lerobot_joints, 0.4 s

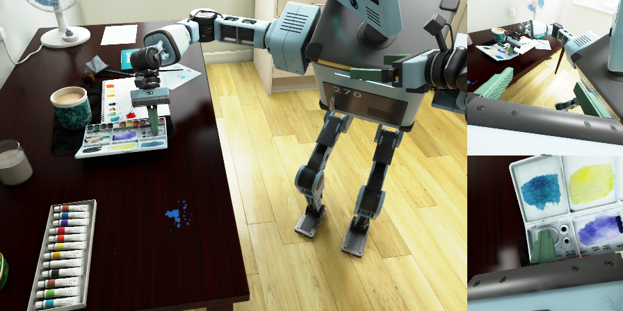R joints 8 91 31 93 -65 60 -42, 540 -514 770, 47 39 -79, 63 -77 0, 0. L joints 125 31 -43 92 -44 80 -38, 468 50 1082, -33 -88 -33, -93 37 -6, 110. Torso joints 198. Camera 1241 142 1452, -67 -37 -65, -48 88 0
{"right_j1.pos": 7.5, "right_j2.pos": 90.5, "right_j3.pos": 31.5, "right_j4.pos": 93.3, "right_j5.pos": -65.2, "right_j6.pos": 60.2, "right_j7.pos": -42.2, "right_grip.pos": 0, "left_j1.pos": 125.2, "left_j2.pos": 30.6, "left_j3.pos": -42.7, "left_j4.pos": 92.4, "left_j5.pos": -44.0, "left_j6.pos": 79.9, "left_j7.pos": -37.9, "left_grip.pos": 100, "t1.pos": 198.5}

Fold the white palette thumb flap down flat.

{"right_j1.pos": 7.4, "right_j2.pos": 90.8, "right_j3.pos": 31.3, "right_j4.pos": 93.3, "right_j5.pos": -64.9, "right_j6.pos": 59.7, "right_j7.pos": -42.2, "right_grip.pos": 14, "left_j1.pos": 125.2, "left_j2.pos": 30.6, "left_j3.pos": -42.7, "left_j4.pos": 92.3, "left_j5.pos": -44.0, "left_j6.pos": 79.9, "left_j7.pos": -37.9, "left_grip.pos": 100, "t1.pos": 198.3}
